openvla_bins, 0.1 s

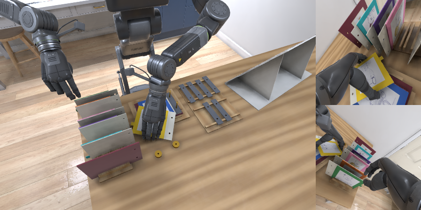R -275 -41 549, 6 71 70, 39 63 -67, 10, tips 15 34 125, 24 59 126, 7 59 125, -10 40 66, -21 39 60. L -32 64 636, -5 49 87, 19 -85 49, 96, tips 16 17 120, 21 -111 122, 4 -110 123, -13 -109 121, -28 -105 102. Base. Camera 556, 0 -62 -79

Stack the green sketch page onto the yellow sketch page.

128 128 128 128 128 128 27 128 128 128 128 128 128 128 128 128 128 128 128 128 128 128 128 126 128 126 128 127 255 128 128 128 128 128 128 128 128 128 128 128 128 128 128 128 128 128 128
